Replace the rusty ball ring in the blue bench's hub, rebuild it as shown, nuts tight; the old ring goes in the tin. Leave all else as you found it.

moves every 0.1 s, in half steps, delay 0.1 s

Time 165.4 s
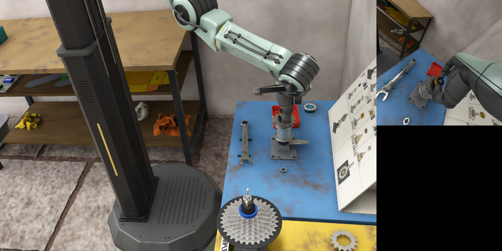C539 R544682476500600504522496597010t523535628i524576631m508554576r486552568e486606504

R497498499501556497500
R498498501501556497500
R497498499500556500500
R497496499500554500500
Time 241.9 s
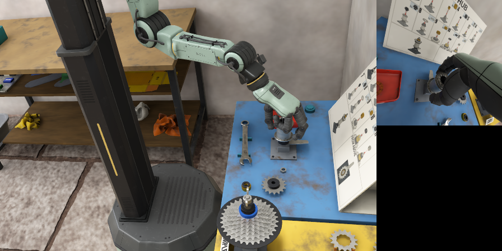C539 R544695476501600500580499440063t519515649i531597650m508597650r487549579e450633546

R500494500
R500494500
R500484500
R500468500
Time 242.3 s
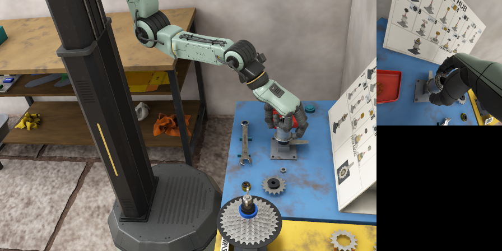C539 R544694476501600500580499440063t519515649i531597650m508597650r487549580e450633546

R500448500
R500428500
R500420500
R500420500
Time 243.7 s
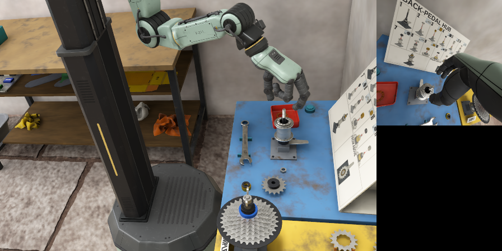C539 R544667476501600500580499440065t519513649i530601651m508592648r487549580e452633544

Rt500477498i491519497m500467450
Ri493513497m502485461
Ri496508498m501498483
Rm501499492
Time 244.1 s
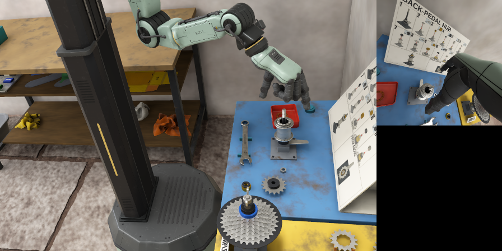C539 R544667476501600500580499440082t519488648i520625649m508553593r487549580e453633544

hold
R497498495500502500500t500506501i500498501
R490498476500504500500t500510501i500495501m500500499
R481500453499508498500t500512501i500491502
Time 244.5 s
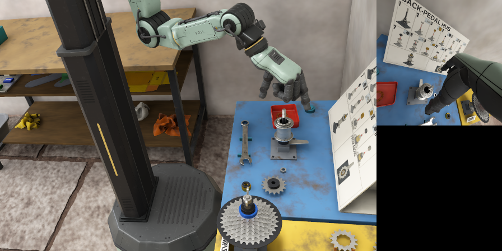C539 R543667475501600500579499439078t519490648i520624649m508552590r487549580e453633544

R470500430497512499500t500512500i500490501
R462500414497516499500t500511500i500490500
R461500408499518498500t500511500i500490500
R461502408497516499500t500510496i500490500
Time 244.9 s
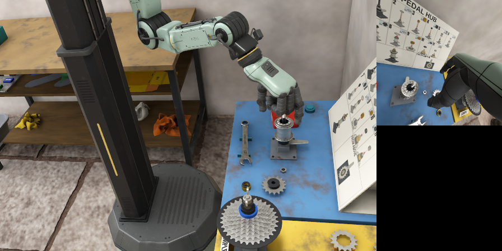C539 R535668456502600499571498430055t519507649i520609650m508552589r487549580e454631537

R462506410497516499500t501511488i500489495
R463520416497516499500t501510483i500489489
R469542428497514499500t501507486i501490485
R477564444498510501500t501504490i502492485
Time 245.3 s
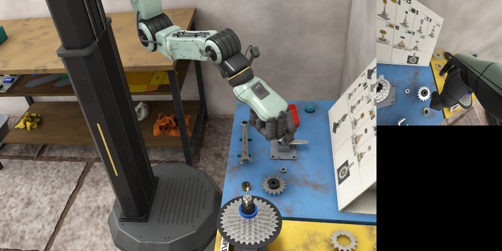C539 R527672437503600498563496423033t521521633i520594640m508552589r487549580e456629530

R485584465498506501500t501505496i501497492
R493594481497504499500t501504498i501496496
R496598493i500498500
R500590500t500497501i500500499
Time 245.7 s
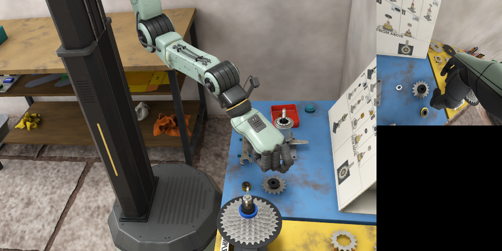C539 R525689432503600498561497420027t522525629i522589631m508552589r487549580e456629527

R500570504t500500499i500499499
R500544504t500503500i501493497m500500499r500500499
R502522504t500499500i500499500m499500500r500499500
R501508502t500501500i500500501
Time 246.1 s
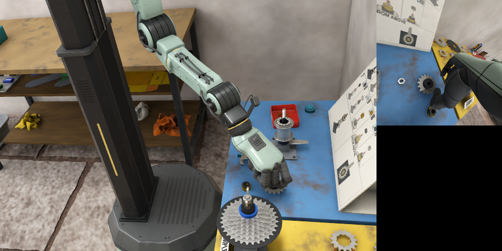C539 R525703432503600497561496421023t522526629i523584629m508552589r487549579e457628526

R501502502m500500501r500500501
Ri500501500
hold
R500500500
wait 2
R512512510
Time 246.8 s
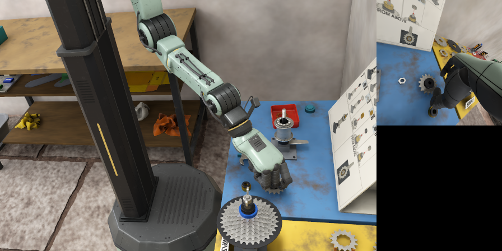C539 R525703432503600497561496421025t522526629i522587630m508552590r487548580e457628526

R521524519
R517530516
R509530509
R502524504
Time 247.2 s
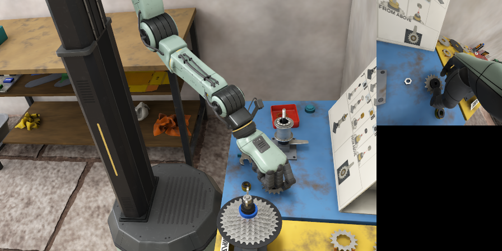C539 R528708435503600497561496421025t522526629i522587630m508552590r487548580e458628526

R500516500
R500508500
hold
hold
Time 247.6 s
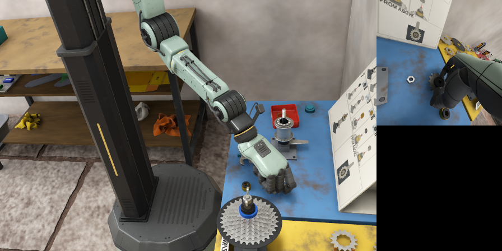C539 R528711435503600497561496421025t522526629i522587630m508552590r487548580e459627525

Rt500501500i500498500
Rt500505500i500495500
hold
Ri500495500
R500502500i500501500
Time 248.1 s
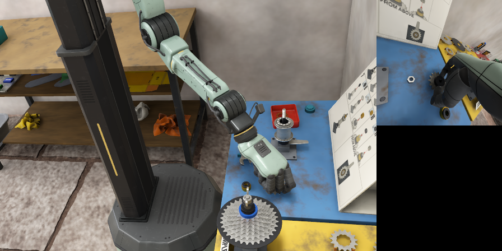C539 R528711435503600497561496421018t522530628i523583630m508552590r487548580e459627525

hold
Rt501502500
hold
Rt500502501
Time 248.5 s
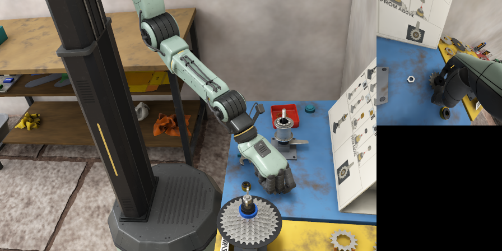C539 R528711435503600497561496421017t522533628i523585630m508552590r487548580e459627525

Rt500502501
hold
hold
Rt500501500
hold
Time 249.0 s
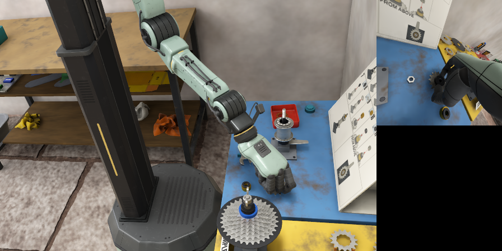C539 R528711435503600497561496421015t522535629i522586630m508552590r487548580e459627525

hold
Rt500498500
Rt500502498i501493498m500500498r500500498
Rt501509496i502487495m500499496r500500496
Rt502515494i503483493
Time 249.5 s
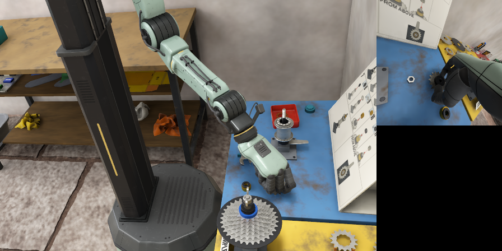C539 R528712435503600497561496421014t522535628i523583630m508552589r487549579e459627525

Ri503486494m500500496r500500496
Rt501516494i502486495m500500496r500500497
Ri502485495m500500496r500500497
Rm500500496r500501497
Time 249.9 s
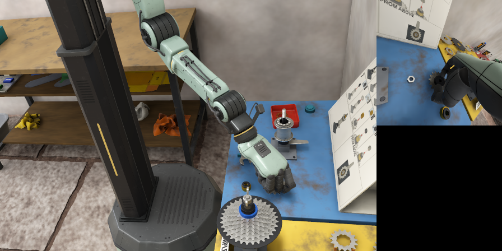C539 R528711435503600497561496421012t523536628i523582630m508552583r487549574e459627525

R500500500m500500496r500501497
R500494500
R500486500t501515493m500500497r500501497
R500466500
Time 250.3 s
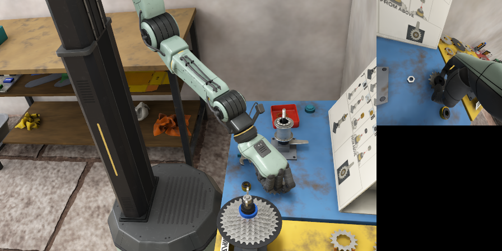C539 R528711435503600497561496421012t523536628i523582630m508552579r487550571e459628526

R500444500i503485493m500501498r500501497
R500418500
R500400500t502516492i503484493m500502498r500501499
R502390504
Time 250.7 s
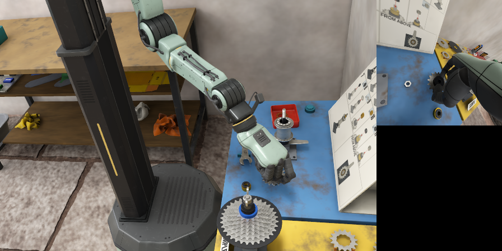C539 R528700435503600497561495421012t522536629i523582630m508553577r486551568e457629529

R504390509501498502500
R511400526501494502500
R518412545503490501500
R526438570504486503500
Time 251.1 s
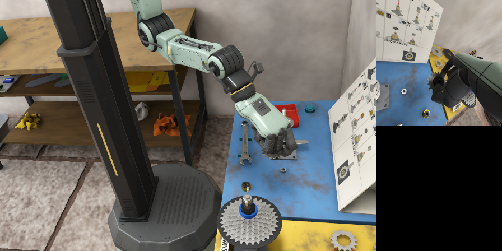C539 R529676438503600496562495422013t523536629i523582630m508554576r486551568e456630531

R532462587504484503500
R537484598504482503500
R539496601504480503500
R537502598504480503500
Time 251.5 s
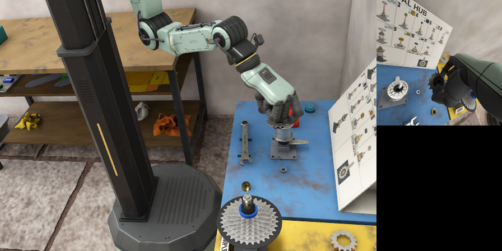C539 R536667456501600498571498429013t523536629i523582630m508554576r486551568e455631537

R532506587504482503500
R522514558504488503500
R512520530503494501500
R505514511
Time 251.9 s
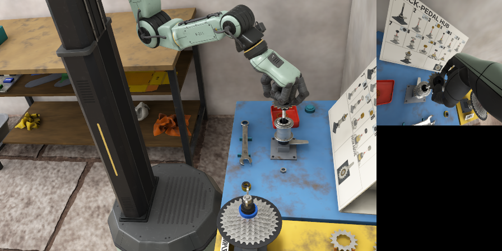C539 R542669474499600500579501439013t523536629i523582630m508554575r486551568e453633544

R501504502
hold
hold
R498498501506500499500
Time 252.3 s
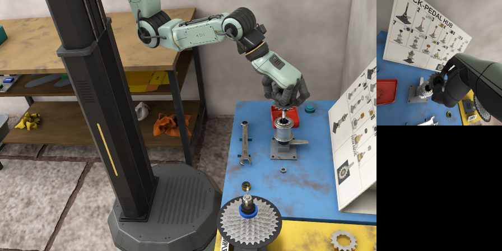C539 R543671475499600500579501439013t523536629i523582630m508554575r486551568e453633544

R498498501512500496500
R497498499513500496500
R496500497513500498500
R499504498
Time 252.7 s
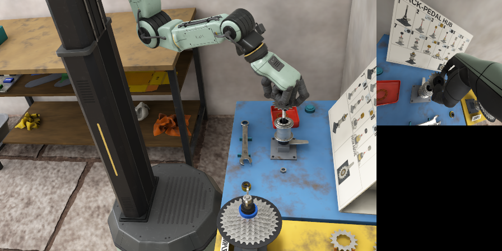C539 R542671476501600507579504439013t523536629i523582630m508554576r486551568e453632542

R500506500502500499500
R499508503
R501510502
R502506499
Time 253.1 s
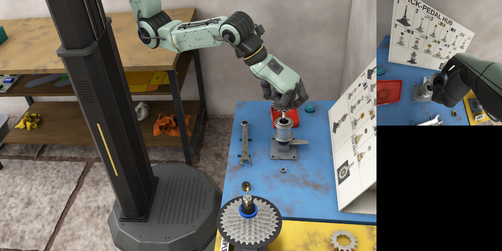C539 R542672476501599510579505440013t523536629i523582630m508554575r486551568e453632542

hold
hold
hold
R500520500
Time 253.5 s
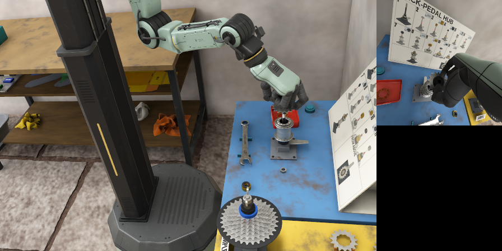C539 R542673475501599510579505440013t523536629i523582630m508554575r486551568e453632542

R500542500
R500546500
R500536500
R500524500
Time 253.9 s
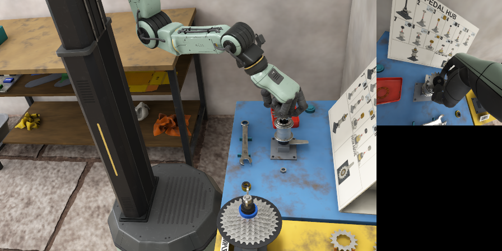C539 R542680475501599511579506440013t523536629i523582630m508554575r486551568e453633542

R500516500
R500514500
R500512500
hold
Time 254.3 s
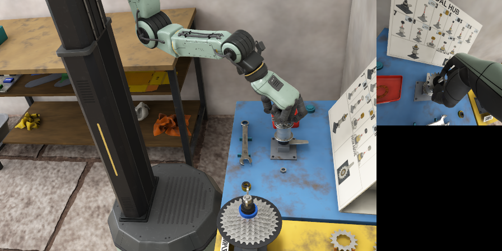C539 R542685475501599510579506440013t523536629i523582630m508554575r486551568e452633543

R500504500
hold
hold
Rt501509497i501492497
Rt500500501i500499500
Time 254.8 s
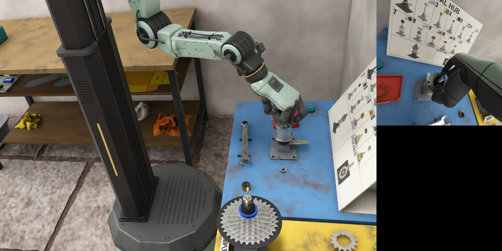C539 R542685475501599510579505439013t523536628i523582630m508554575r486551568e452633543

Rt500499500i500501500
hold
Rt500498500i500501500
Ri500501500
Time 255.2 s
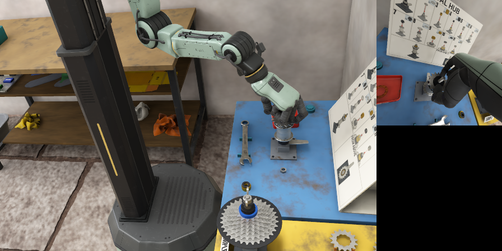C539 R542686475501599510579505439015t523535628i523583631m508554575r486551568e452633543

Rt500496500i499504500
Rt500496500
Rt500498500
Ri500502500
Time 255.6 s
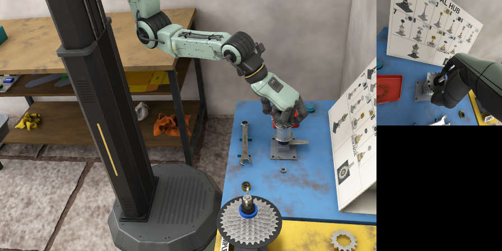C539 R542686475501599510579505439020t522531628i522586630m508554575r486551568e452633543

R500490500i500502500
R500468500
R500452500t500498500i500499500m500499505r500498504
R499448498t500497500i500497500m500498509r500497507
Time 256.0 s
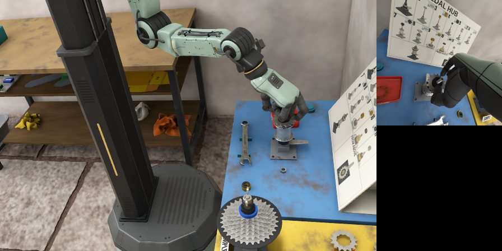C539 R542681475501599510579505439021t522531628i522588630m508554576r486551568e452633543

R486458485500504500500m500499510r500497508
R467472465498510501500m500500507r500499507
R449486447496514500500t500499501m500500505r500500505
R436494434493518499500
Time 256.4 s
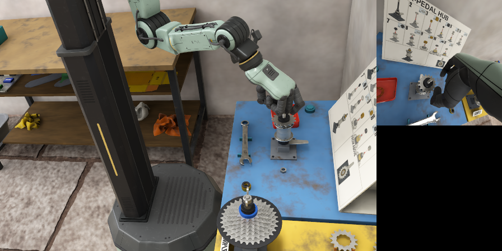C539 R537673470502600509576504435021t522528628i522585630m508553586r487548577e452632542

R431500429493520499500m500500502r500500502
R430500427494520501500m500500501
R430502427492520502500m500500501
R430504426490520503500
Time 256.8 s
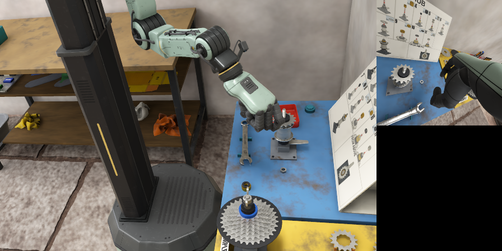C539 R522673454504600504566500425022t522528629i522585630m508552589r487548580e449633541

R433518433492518502500
R443538439494516501500
R454562453495514503500
R471582470495510503500
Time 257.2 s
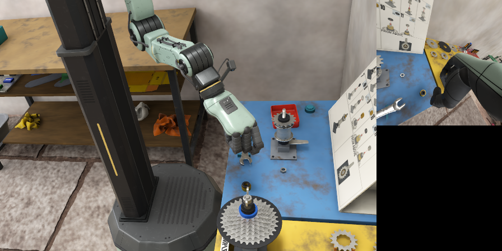C539 R508679439503600499555497417022t522528629i522585630m508552589r487548580e447633539

R485596483
R493602495
R500586500
R501562502
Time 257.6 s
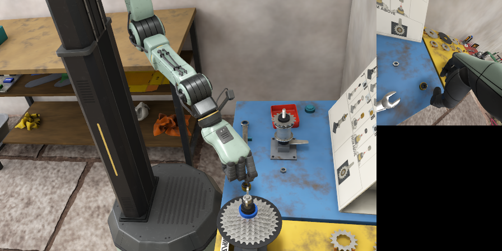C539 R505700436502600498553497415022t522528629i522585630m508552589r487548580e447632538

R501536502
R501518502
hold
R501502502
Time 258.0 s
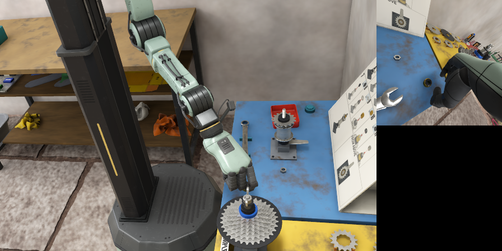C539 R505706436502600497553496415022t522528629i522585630m508552589r487548580e447632537

hold
hold
hold
R516512510
R531524518
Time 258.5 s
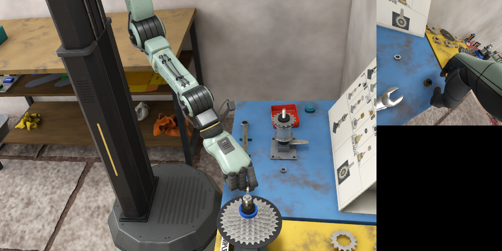C539 R505707436502600497553496415022t522528629i522585630m508552589r487548580e447632537

R525534514
R510536506
R502530504
R500520500
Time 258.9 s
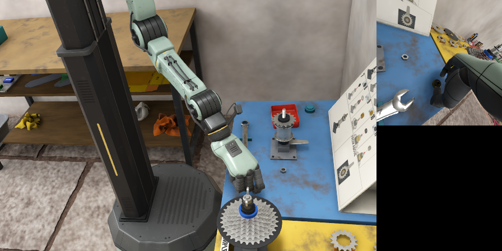C539 R510714439502600497553496415022t522528629i522585630m508552589r487548580e449632536

R500510500
hold
hold
Rt500503500i500497500
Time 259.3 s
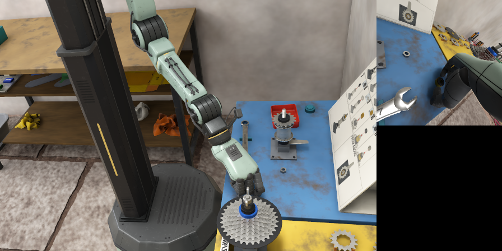C539 R510716439502600497553496415022t522528629i522585630m508552589r487548580e450632535

Rt500505500i501495500
hold
Ri501495500
Ri500495500
Rt500501500i500495500
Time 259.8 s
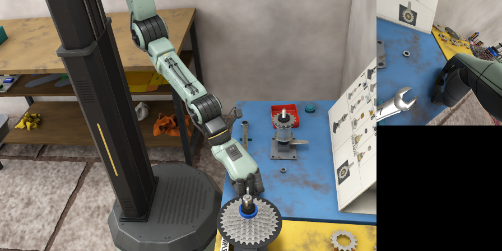C539 R510716439502600497553496415014t522533629i523579630m508552589r487548580e449632535

Rt500502500i500495500
Rt500501500i500499500
Rt500502499i500497499m500500499r500500499
Rt501506497i501494497m500500496r500500496
Rt501509496i502491496
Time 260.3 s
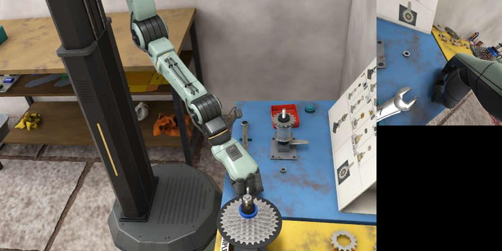C539 R510716439502600497553496415011t522534629i523576631m508552589r487548579e450632535

Rt501508497m500500496r500500496
Rt501509497i502490496m500500496r500500497
Rm500500496r500500497
Rt500509497m500500496r500501497
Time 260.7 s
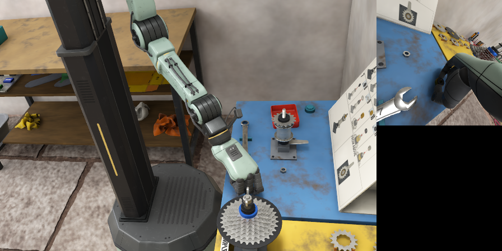C539 R510716439502600497553496415010t523535628i524575630m508552583r487548574e449632535

Rm500500496r500501497
hold
R500496500m500500497r500501497
R500490500
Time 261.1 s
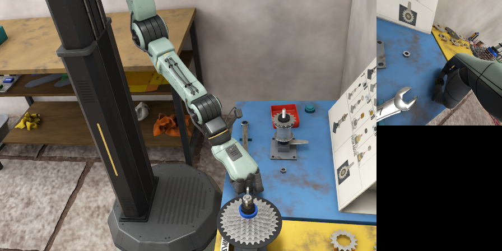C539 R510716439502600497553496415010t522535629i524575631m508552579r487549571e449632535

R500474500m500501498r500501497
R500456500
R500434500m500501498r500502499
R500410500
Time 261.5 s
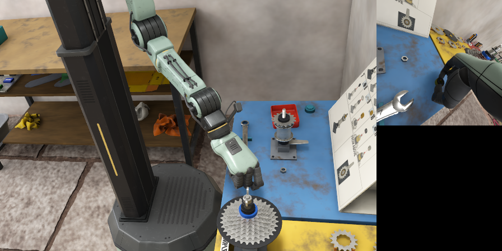C539 R510709439502600496553496415010t522535629i524575631m508553577r486550568e449632537

R500394500
R501390502500498500500
R506396508500490500500
R513408513503482501500
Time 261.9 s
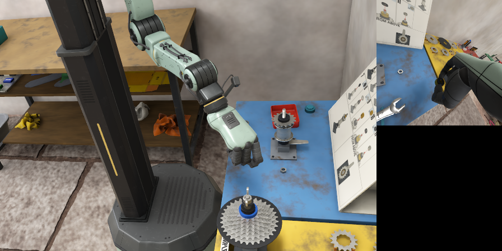C539 R510686439503600496554495416010t522535629i524575631m508554575r486552568e447633540

R521428521503470501500
R530456530500460500500
R535478534500454500500
R537492538503450501500
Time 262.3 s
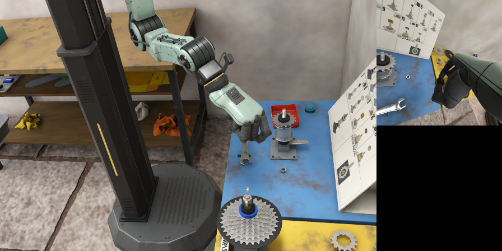C539 R515673445503600496573495432010t522535629i524575631m508554575r486552568e448633539

R537498538502448499500
R537500538502448499500
R537502538502448499500
R537500538502448499500
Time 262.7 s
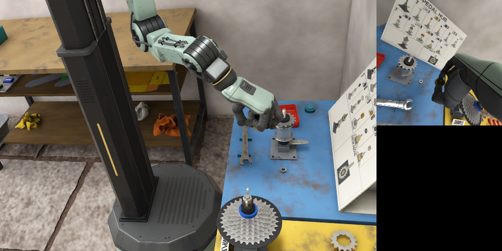C539 R524672454503600498595496469010t522535629i524575631m508554575r486552568e450631534

R537500539502448499500
R538500537502448499500
R537500538502450499500
R537500538502450499500
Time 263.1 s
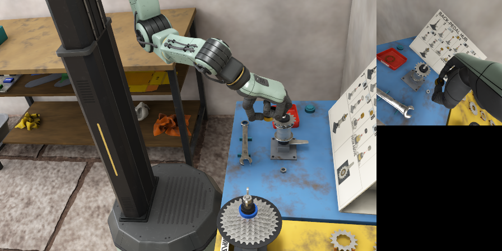C539 R531672462504600499600496503010t522535629i524575631m508554575r486552568e454630529

R539500539502448499500
R538500537500448500500
R536500536501452502500
R533502535503456501500
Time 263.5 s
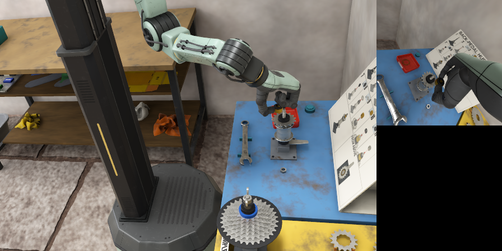C539 R540672471503600501589497545010t522535629i524575631m508554575r486552568e463625521

R525508528502464499500
R515518517502478499500t502509497
R506518508500490500500
hold
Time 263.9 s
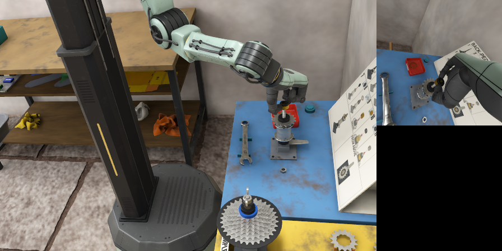C539 R544676475503600502579496561010t523535629i524575631m508554575r486552568e468622518

R500500500
hold
hold
R501502502
R501504502
